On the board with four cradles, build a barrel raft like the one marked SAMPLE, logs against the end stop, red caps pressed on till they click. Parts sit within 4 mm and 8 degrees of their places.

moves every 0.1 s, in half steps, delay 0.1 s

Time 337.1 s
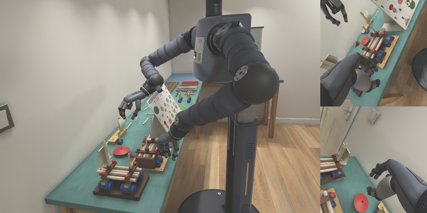C520 R463597491473595484416468456028t515527624i524569625m506570625r490540565l479539559e482547589 L507624447500600500566500425020t515471625i523436625m507435625r490460566l479461560e557532370

R522556453517448480500r500501499l500500499
R518580460520450477500t500498500i500499500m500498500r500500501l500500501e478476466
R516588464521454478500e477478454
R513584470521458481500e479482444
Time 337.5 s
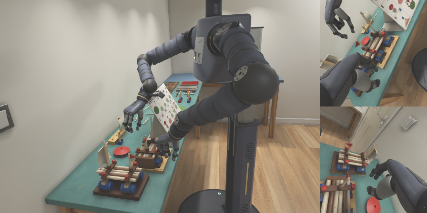C520 R468612482492599491436489424027t515527624i524568625m506568625r490540565l478539559e478542581 L507624446500600500566500425020t515471625i523436625m507435625r490460566l479461560e557532370

R511566476516466488500e483484448
R508544485510478493500
R505522493506490495500
hold
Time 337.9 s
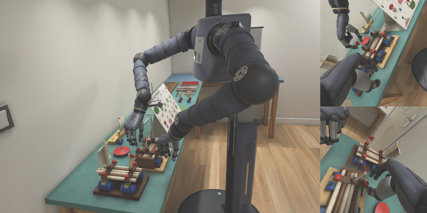C520 R470623478500600500450500413027t515526624i524568625m506568625r490540566l478539560e475540572 L507624446500600500566500425020t515471625i523436625m507435625r490460566l479461560e557532370

R500500500500500500500
R500500500
R500502500
R499516501
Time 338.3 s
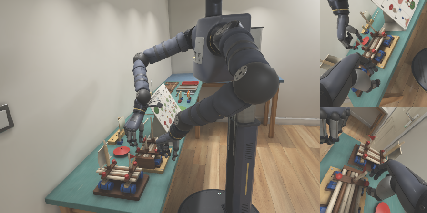C520 R470623478500600500450500413027t515526624i524568625m506568625r490540566l478539560e475540572 L507624446500600500566500425020t515471625i523436625m507435625r490460566l479461560e557532370

R499532501
R500532500t500504499i499497499m500498499r500500499l501500499
R500524500t500502500i500498500m500498500r500500501l501500500
R500514500t500503500i500498500r500501500
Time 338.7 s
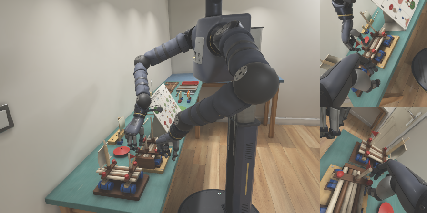C520 R470629478500600500450500413023t515528624i523566625m506567625r490540566l479539559e476544571 L507624446500600500566500425020t515471625i523436625m507435625r490460566l479461560e557532370

R500508500t501505499i500498499m500498499r500500498l500500498
Rt500500501i500499500m500499500r500501500l500500501
Rt500502500i500498500m500498500r500499500l500499500
Rt500500501r500500501l500500501
Rt500504500i500496500m500496500
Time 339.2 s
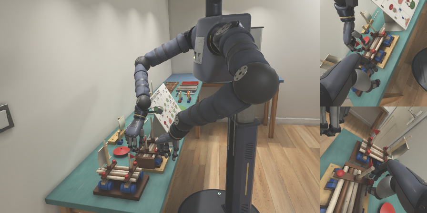C520 R470631478500600500450500413019t515530624i524564625m506564625r490540566l479539559e477545571 L507624446500600500566500425020t515471625i523436625m507435625r490460566l479461560e557532370

Ri500496500m500496500
Rt500504500i500496500m500496500
Rt500504500i500496500m500496500
Rt500504500i500495500m500496500
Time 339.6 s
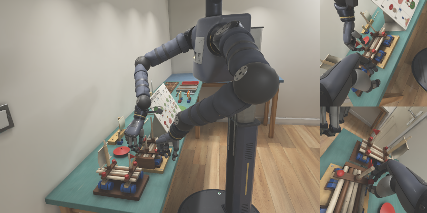C520 R470630478500600500450500413011t515534624i524560625m506560625r490540566l479539559e477545571 L507624446500600500566500425020t515471625i523436625m507435625r490460566l479461560e557532370

Rt500499500i500501500m500496500
Rt500501500i500499500m501500500
Rt500506498i499497499m500499499
Rt500509498i499495499r500500497l500500497
Rt500506498i499496499
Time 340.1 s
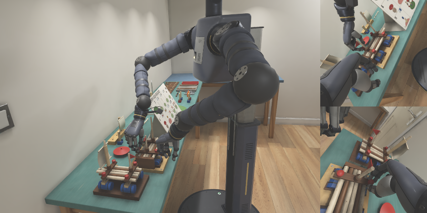C520 R470630478500600500450500413010t515534625i524559626m506558625r490540566l479539559e477545571 L507624446500600500566500425020t515471625i523436625m507435625r490460566l479461560e557532370

Rm500498499r500500497
Rt501505499r500500497l501501498
Rr500501498l501501498
hold
hold
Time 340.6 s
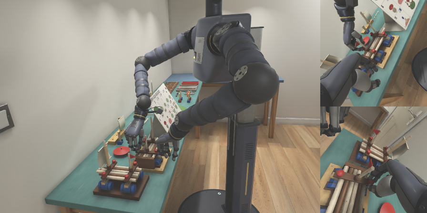C520 R470631478500600500450500413009t515535625i524559626m506558625r490541561l479540555e477545571 L507624446500600500566500425020t515471625i523436625m507435625r490460566l479461560e557532370

R500498500r500501499l500500499
R500496500
hold
Rt501506498r499500499
hold
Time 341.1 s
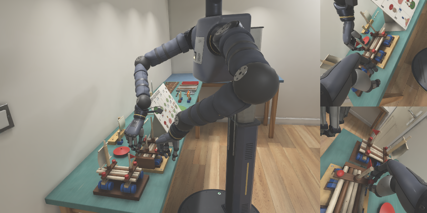C520 R470630478500600500450500413009t515535625i524559626m506558625r490541560l479540554e477545571 L507624446500600500566500425020t515471625i523436625m507435625r490460566l479461560e557532370

hold
R500502500t501506498i499495498
R500504500t501505499i499497499
Rt500502500i500499500m500499500
Rt500499500i500501500m500501500
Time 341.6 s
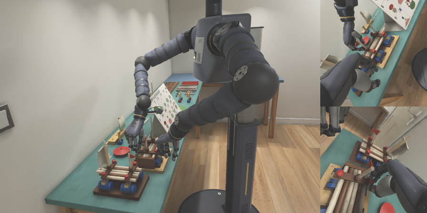C520 R470631478500600500450500413009t515535624i524559626m506558625r490541559l478540554e477545571 L507624446500600500566500425020t515471625i523436625m507435625r490460566l479461560e557532370

Rt500498500i500503500m500503500
Rt500497500i500504500m500504500
Rt500496500i500505500m500505500
Rt500494500i500507500m500506500r500500502l500500502
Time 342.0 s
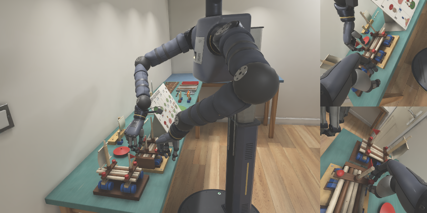C520 R470631478500600500450500413016t515531625i524563626m506562625r490541559l478540554e477545571 L507624446500600500566500425020t515471625i523436625m507435625r490460566l479461560e557532370

R501500501i500505500m500505500r500499505l500499504
hold
Rr500499503l501499503
Ri500499500r500500502
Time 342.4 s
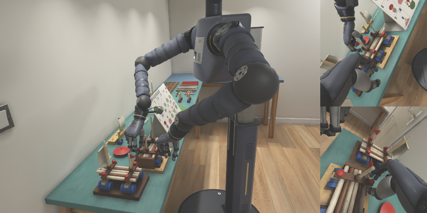C520 R470631478500600500450500413026t515527625i524568626m506567625r490540565l479539559e477545571 L507624446500600500566500425020t515471625i523436625m507435625r490460566l479461560e557532370

Rl501500502
hold
Rr500500501
hold
R500496500
R499474501
R495452510500502500500t500496500i500504500m500504501e488464514
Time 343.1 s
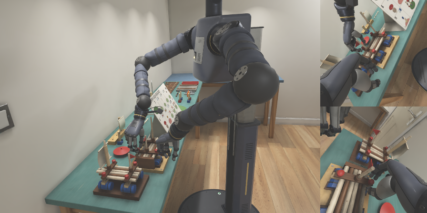C520 R470628479500600500450500413026t515527625i524567626m506567625r490540566l479539560e476544572 L507624446500600500566500425020t515471625i523436625m507435625r490460566l479461560e557532370

R484446542500514500500t500494500i500506500m500506501e494462544
R469450576500528500500m500505500e505470574
R460454598500536500500e515474589
R456460607500540500500e524476592
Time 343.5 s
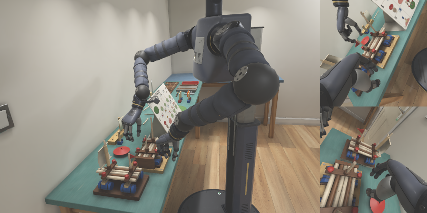C520 R464617493500600500435500424037t514521625i524573626m506572625r490540566l479539560e477536586 L507624446500600500566500425020t515471625i523436625m507435625r490460566l479461560e557532370

R453468609500546500500e530480586
R452474608500550500500e533484578
R453486609501554499500e536492570
R453496612501560499500e537498559
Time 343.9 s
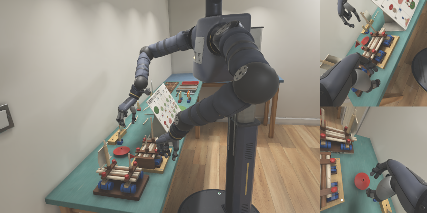C520 R453611518500600500411500454037t514521625i524573626m506573625r490540566l479539560e485533604 L507624446500600500566500425020t515471625i523436625m507435625r490460566l479461560e557532370

R453504612500560500500e534498550
R453508612500558500500e532496544
R453516612500552500500e531500537
R453520609501546501500e528496534
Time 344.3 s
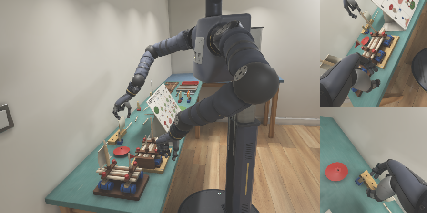C520 R443613543500600499400500496037t514521625i524573626m506573625r490540566l479539560e492533615 L507624447500600500566500425020t515471625i523436625m507435625r490460566l479461560e557532370

R455524605503540500500
R458524597501534499500
R468520575500526500500
R480514550501518501500
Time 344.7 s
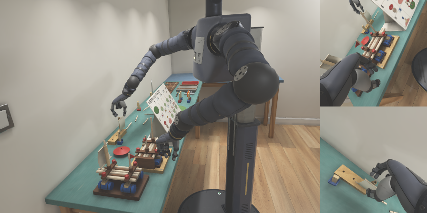C520 R434618563500600500402501522037t514521625i524573626m506573625r490540566l479539560e497533619 L507624447500600500566500425020t515471625i523436625m507435625r490460566l479461560e557532370

R490506525501510501500
hold
hold
hold
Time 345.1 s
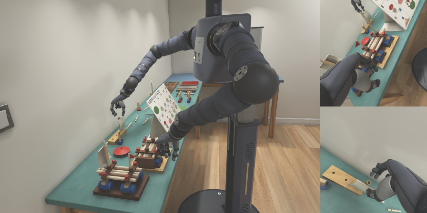C520 R433619567500600500404500527037t514521625i524573626m506573625r490540566l479539560e497533620 L507624446500600500566500425020t515471625i523436625m507435625r490460566l479461560e557532370

R500500500
R500504500
R503518500
R506534500500498503500
R506548500e494518487
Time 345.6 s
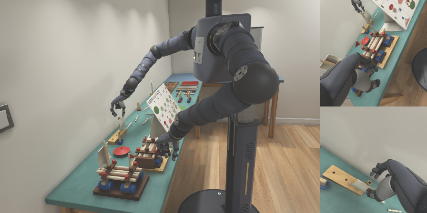C520 R433622567500600500403500526037t514521625i524573626m506573625r490540566l479539560e497535619 L507624446500600500566500425020t515471625i523436625m507435625r490460566l479461560e557532370

R503554500t501506500i500494500m500496500
R499540499i500493500m500495500
R500524500t500506500i500493500
Rt500505500i500493500m500495500
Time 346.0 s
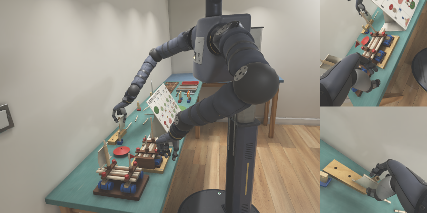C520 R433631566499600500403499526028t515526625i524567626m506569625r490540566l479539560e496539616 L507624447500600500566500425020t515471625i523436625m507435625r490460566l479461560e557532370

Rt500505500i500493500m500495500
Rt500505500i500493500m500495500
Rt500502500i500498499m500495500
Rt500503499i499497499m500499499r500500499l500500499
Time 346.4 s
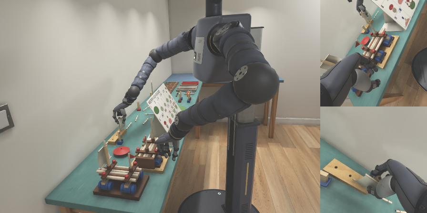C520 R433632567499600500403499526019t515529625i524561626m506565626r490540566l479539560e496539616 L507624446500600500566500425020t515471625i523436625m507435625r490460566l479461560e557532370

Rt500505498m500499499r500500497l500500498
Rt500507498i499496499m500498498l500500497
Rt500506499m500497499r500500497
R500498500m500496499r500501497l501501498 L499496501
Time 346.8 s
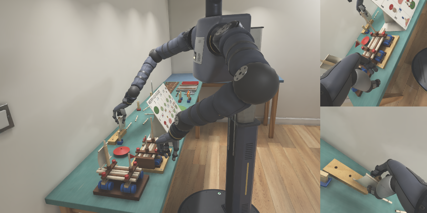C520 R433632567499600500403499526018t515530624i524560626m506565625r490540563l478539558e496539616 L507624446500600500566500425020t515471625i523436625m507435625r490460566l479461560e557532370

R500482500 L488484508500502500500
R500462500 L474466516500506500500
R500446500 L462452524500508500500
R501436499500498500500 L459446526500508500500
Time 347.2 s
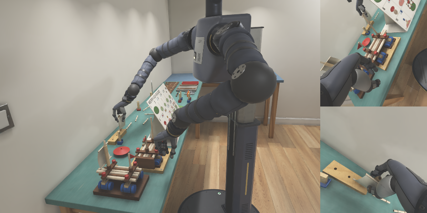C520 R434626566499600500403499526017t515530625i524560625m506564625r490541561l479540556e497536618 L503619449500600500564500423020t515471625i523436625m507435625r490460566l479461560e553530371

R512422484500488500500 L465454521500508500500
R526408469501476499500e511452525 L475468514
R536400457501468499500e513446526 L488484508500502500500
R539396451501464499500 L499494501
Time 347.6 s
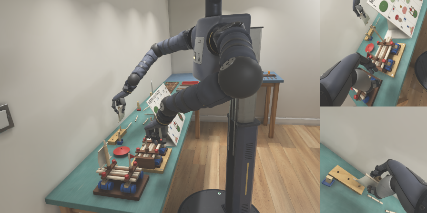C520 R437608562498600500401498513017t515530625i524560625m506564625r490541561l479540556e500526624 L496610453500600500560500420020t515471625i523436625m507435625r490460566l479461560e548528371

R542398448500460497500l500500499
R544400444499458499500
R548406440499456499500
R554416432500452497500
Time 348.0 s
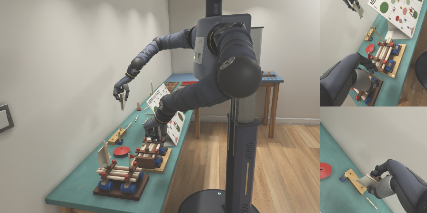C520 R447585550498600500402498483017t515530625i524560625m506564625r490541561l479540555e503518627 L497610453500600500560500420020t515471625i523436625m507435625r490460566l479461560e548528371

R564446418501444499500e485474492
R571474409501438499500e471482477
R576492405500438497500e462492467
R576498402499438499500
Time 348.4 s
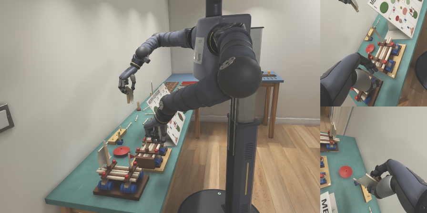C520 R461575532499600501418500443017t515530625i524560625m506564625r490541561l479540555e497514623 L497610453500600500560500420020t515471625i523436625m507435625r490460566l479461560e548528371

R577500403499436499500
R576500405500436500500
R573500407500440500500e443490431
R567502416501446499500
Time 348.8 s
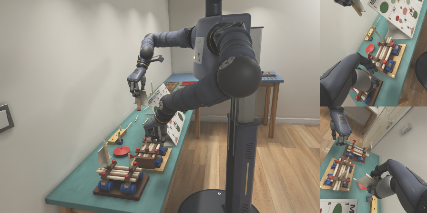C520 R478575511498600501454500411017t515530625i524560625m506564625r490541561l479540555e485514609 L497610453500600500560500420020t515471625i523436625m507435625r490460566l479461560e548528371

R547508439500462500500
R529514466499478499500
R513510488499490499500
hold
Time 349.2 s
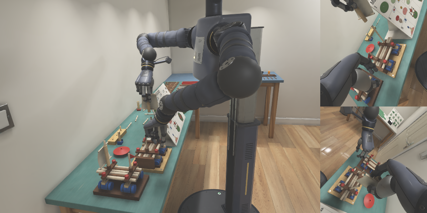C520 R488577499499600501478501402017t515530625i524560625m506564625r490541561l479540555e479514600 L497610453500600500560500420020t515471625i523436625m507435625r490460566l479461560e548528371

hold
hold
R499500499
hold
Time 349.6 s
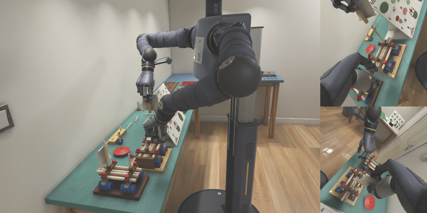C520 R488577499499600501479500402017t515530625i524560625m506564625r490541561l479540555e480514600 L497610453500600500560500420020t515471625i523436625m507435625r490460566l479461560e548528371

hold
R499500501
hold
hold
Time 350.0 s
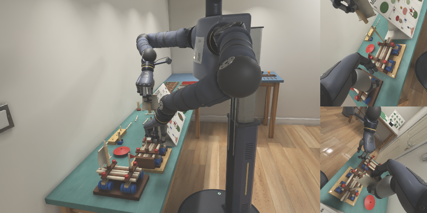C520 R487577499499600501479500402017t515530625i524560625m506564625r490541561l479540555e480514600 L497610453500600500560500420020t515471625i523436625m507435625r490460566l479461560e548528371

hold
R503518506503500500500
R504534510504500499500
R504528507504500499500
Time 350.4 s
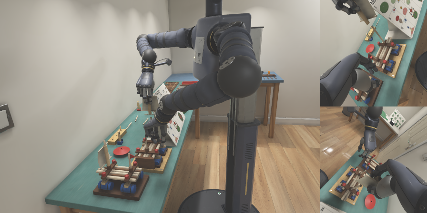C520 R488581500499600502478502402017t515530625i524560625m506564625r490541561l479540555e480516601 L497610453500600500560500420020t515471625i523436625m507435625r490460566l479461560e548528371

R501514501
hold
L500500500
R501500501
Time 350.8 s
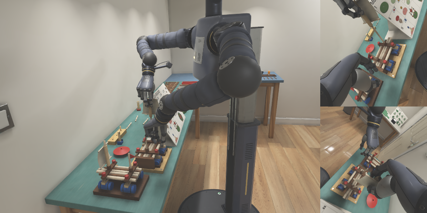C520 R488583500499600504479503402017t515530625i524560625m506564625r490541561l479540555e479517600 L497610453500600500560500420020t515471625i523436625m507435625r490460566l479461560e548528371

hold
hold
hold
hold
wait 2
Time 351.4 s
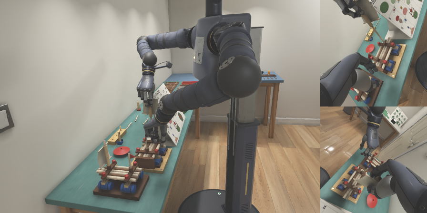C520 R488583500499600504479503402017t515530625i524560625m506564625r490541561l479540555e480517600 L496610453500600500560500420020t515471625i523436625m507435625r490460566l479461560e548528371

R501500501
R501502501
R501506501
R500508500
R500508500
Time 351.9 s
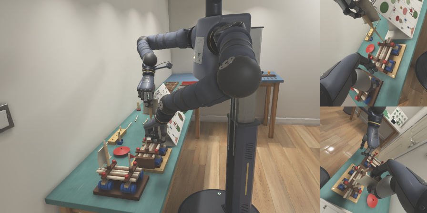C520 R488584501499600504479503402017t515530625i524560625m506564625r490541561l479540555e480518600 L496610453500600500560500420020t515471625i523436625m507435625r490460566l479461560e548528371

R500508500
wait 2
R500500500
hold
R500502500
R500518500
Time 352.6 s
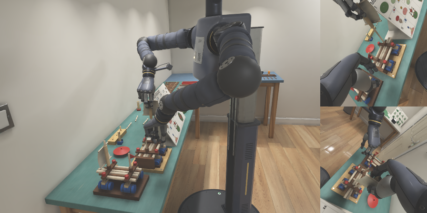C520 R488585501499600504479503402017t515530625i524560625m506564625r490541561l479540555e480519600 L496610453500600500560500420020t515471625i523436625m507435625r490460566l479461560e548528371

R500534500
R500540500
R500540500
R500540500
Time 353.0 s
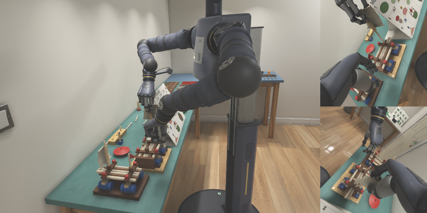C520 R488592500499600504479503402017t515530625i524560625m506564625r490541561l479540555e480525600 L496610453500600500560500420020t515471625i523436625m507435625r490460566l479461560e548528371

R500540500
R501540501e502520496
R499540501
R500538500
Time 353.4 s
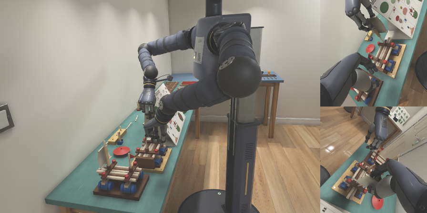C520 R488601501499600504479503402017t515530625i524560625m506564625r490541561l479540555e481530599 L497610453500600500560500420020t515471625i523436625m507435625r490460566l479461560e548528371

R500538500
R501540501
R500538500
R500528500
